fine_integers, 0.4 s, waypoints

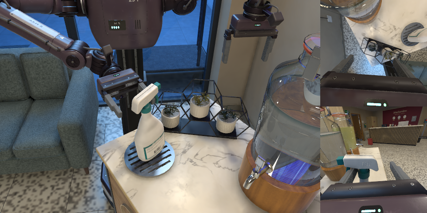R 569 19 264, 87 46 -18, 47 -88 1, 90. L 463 346 333, 0 0 -100, 0 -100 0, 110. Camera 1090 26 680, -77 9 -63, 11 99 0
56914,1870,26404,-21333,-5418,-17882,8953,46336,34613,33285,31398,-5,-41,11000

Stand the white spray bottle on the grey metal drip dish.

57158,2112,26669,-21268,-5296,-17833,8952,46281,34606,33347,31408,-1,-17,11000
